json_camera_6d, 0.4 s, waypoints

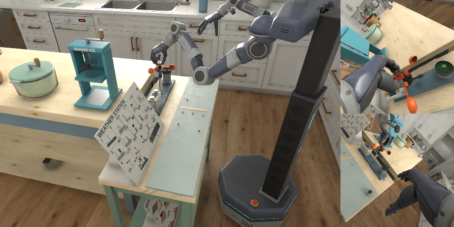R 246 -516 1631, -15 81 57, -97 0 -25, 96, tips 15 -12 123, 21 106 124, 4 106 125, -13 107 122, -28 104 102. L -63 -301 1487, 3 79 61, 98 8 -15, 19, tips 16 -29 124, 24 -64 125, 6 -62 125, -10 -40 63, -21 -39 57. Base. Camera 1705, -2 -80 -61
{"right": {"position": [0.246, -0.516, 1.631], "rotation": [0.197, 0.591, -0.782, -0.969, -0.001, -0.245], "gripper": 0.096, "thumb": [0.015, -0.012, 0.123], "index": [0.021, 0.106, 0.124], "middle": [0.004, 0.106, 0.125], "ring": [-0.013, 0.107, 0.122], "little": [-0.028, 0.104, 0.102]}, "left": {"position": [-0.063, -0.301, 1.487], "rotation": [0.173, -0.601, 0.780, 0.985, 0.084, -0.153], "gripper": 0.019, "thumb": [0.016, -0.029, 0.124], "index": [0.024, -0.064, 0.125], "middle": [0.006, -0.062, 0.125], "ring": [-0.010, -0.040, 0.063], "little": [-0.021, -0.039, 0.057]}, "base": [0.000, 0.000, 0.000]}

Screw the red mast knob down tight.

{"right": {"position": [0.246, -0.516, 1.631], "rotation": [0.197, 0.592, -0.782, -0.969, -0.001, -0.245], "gripper": 0.096, "thumb": [0.015, -0.012, 0.123], "index": [0.021, 0.106, 0.124], "middle": [0.004, 0.106, 0.125], "ring": [-0.013, 0.107, 0.122], "little": [-0.028, 0.104, 0.102]}, "left": {"position": [-0.065, -0.301, 1.487], "rotation": [0.843, -0.340, 0.416, 0.537, 0.500, -0.680], "gripper": 0.004, "thumb": [0.017, -0.048, 0.118], "index": [0.022, -0.053, 0.122], "middle": [0.006, -0.052, 0.121], "ring": [-0.010, -0.040, 0.059], "little": [-0.021, -0.040, 0.054]}, "base": [0.000, 0.000, 0.000]}
